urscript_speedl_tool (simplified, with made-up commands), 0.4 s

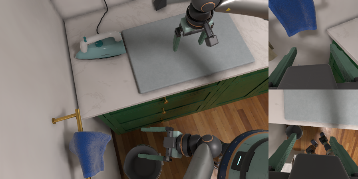R 130 603 394, -2 100 8, 97 0 25, 80. L -35 738 83, -88 47 11, 13 1 99, 80. Camera 1870, -9 93 36, 100 9 0

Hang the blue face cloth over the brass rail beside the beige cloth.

halt
